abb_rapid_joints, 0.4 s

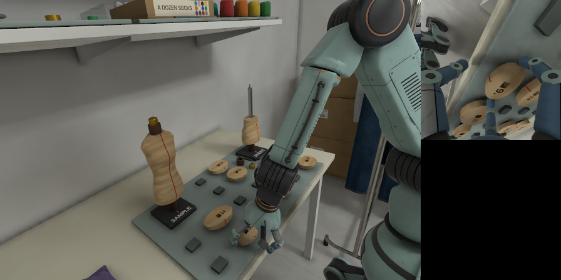R joints -54 16 132 -56 25 97, 244 294 34, 26 3 -96, 95 14 26, 99, tips 0 -51 147, 53 31 147, -52 30 147. Torso joints 156. Base. Camera -63 650 569, 72 -55 -41, -64 -76 -10
MoveAbsJ [-54.5,15.7,132.5,-56.3,24.7,96.9], vmax, fine, tool0;
g_MoveTo 98.7;
Set_thumb [0.0,-50.9,146.8];
Set_index [53.0,30.5,146.9];
Set_middle [-52.2,29.7,146.8];
Set_torso [155.7];
Set_base [0.0,0.0,0.0];

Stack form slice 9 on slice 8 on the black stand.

MoveAbsJ [-54.5,15.4,132.5,-55.7,24.9,96.3], vmax, fine, tool0;
g_MoveTo 76.9;
Set_thumb [0.0,-49.7,146.9];
Set_index [37.1,21.0,146.8];
Set_middle [-36.1,21.3,146.7];
Set_base [-0.1,0.2,0.0];
